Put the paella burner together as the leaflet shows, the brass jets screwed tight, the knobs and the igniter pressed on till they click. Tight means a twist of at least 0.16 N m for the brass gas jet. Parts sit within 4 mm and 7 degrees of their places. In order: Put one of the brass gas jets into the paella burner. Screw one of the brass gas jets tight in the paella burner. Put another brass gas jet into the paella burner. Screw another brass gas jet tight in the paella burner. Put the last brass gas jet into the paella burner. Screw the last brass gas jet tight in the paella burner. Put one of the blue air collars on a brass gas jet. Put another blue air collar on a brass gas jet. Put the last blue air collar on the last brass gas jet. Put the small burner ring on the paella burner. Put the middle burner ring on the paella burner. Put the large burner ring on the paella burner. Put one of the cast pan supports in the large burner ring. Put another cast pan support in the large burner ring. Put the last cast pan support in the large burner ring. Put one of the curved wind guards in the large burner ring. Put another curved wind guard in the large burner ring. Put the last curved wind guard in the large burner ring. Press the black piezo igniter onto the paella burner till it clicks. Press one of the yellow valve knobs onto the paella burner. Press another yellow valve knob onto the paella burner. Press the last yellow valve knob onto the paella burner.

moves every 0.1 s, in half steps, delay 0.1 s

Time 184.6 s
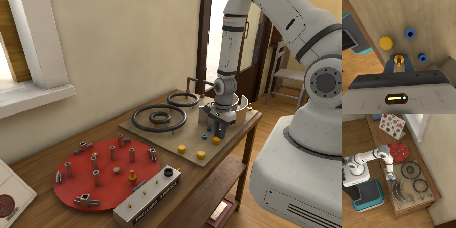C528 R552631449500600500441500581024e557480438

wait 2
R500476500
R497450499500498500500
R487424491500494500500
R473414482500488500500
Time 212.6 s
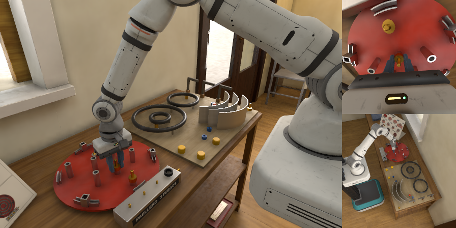C528 R453625391498600505418501442024e507490379

R500500500497616508500
R500500500497616508500
R498500501497616508500
R497500499497616508500
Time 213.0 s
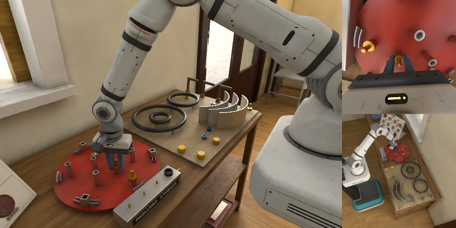C528 R453625391498600505402497521024e506490379

R497500499497616508500
R498500501499616507500
R498500501499616507500
R498500501499616507500
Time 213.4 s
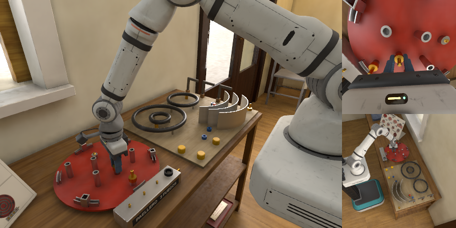C528 R453625391498600504450496587024e506490379

R498500501499616507500
R498500501498616505500
R498500501498616505500
R498498501498616505500
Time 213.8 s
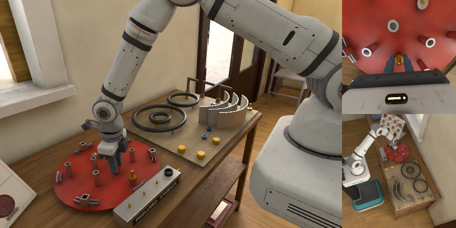C528 R453625391498600504531497595024e506490379

R498498501499616507500
R498498501497616508500
R498498501497616508500
R498498501496616506500
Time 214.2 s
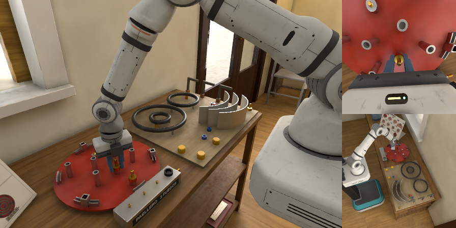C528 R453625391498600505591500542024e506490379

R498500501497616508500
R498500501497616508500
R498500501497616508500
R498500501497616508500
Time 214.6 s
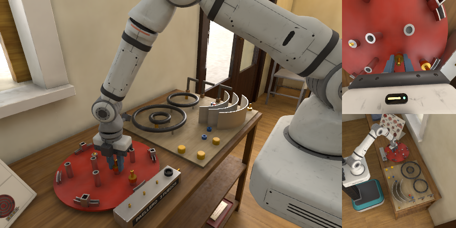C528 R453625391498600504592503461024e506490379

R498500501499616507500
R498500501499616507500
R498500501501608506514
R498500501501570506508
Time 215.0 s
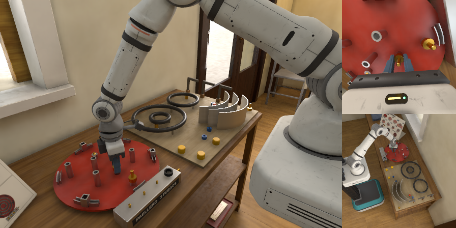C528 R453625391498600504533504406024e506490379

R500500500
hold
hold
hold
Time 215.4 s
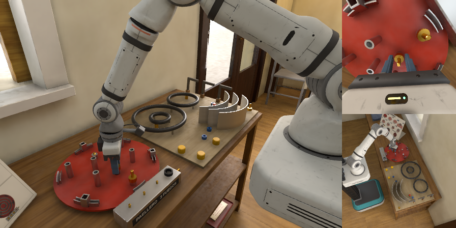C528 R452625391497600504513505401032e506490379

R500500500499492498500
R500500500501454497500
R500500500503414496500
R502498499505390496500
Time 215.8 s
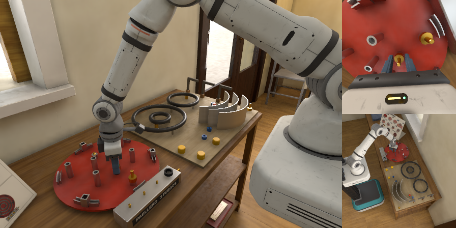C528 R452625391497600504534505406032e506490379

R502498499504386494500
R500500500502384495500
R500500500502384495500
R500500500502386495500
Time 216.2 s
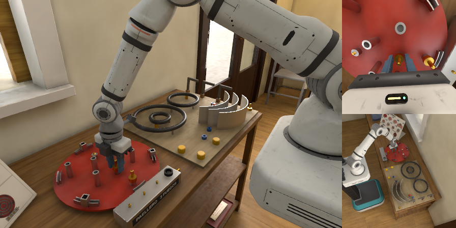C528 R452625391497600504592505461032e506490379

R500498500504386494500
R500500500504384494500
R500500500502384495500
R500500500502386495500
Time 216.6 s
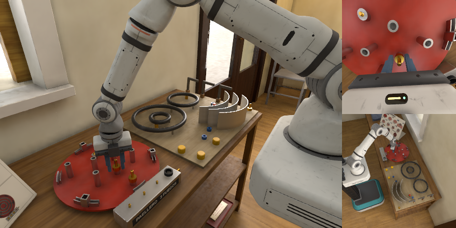C528 R452625391497600505591501541032e506490379

R500500500503386496500
R500500500503384496500
R502498499504384494500
R500498500504384494500
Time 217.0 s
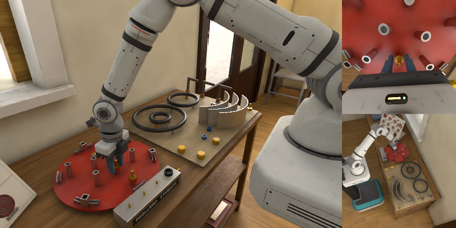C528 R452625391497600504532497595032e506490379

R500500500502386495500
R500500500502386495500
R500500500503392496468
R500498500504430498500
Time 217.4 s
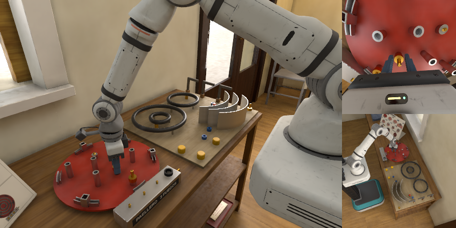C528 R452625391497600504453495588032e506490379

R502500499502472499500
hold
hold
hold
hold
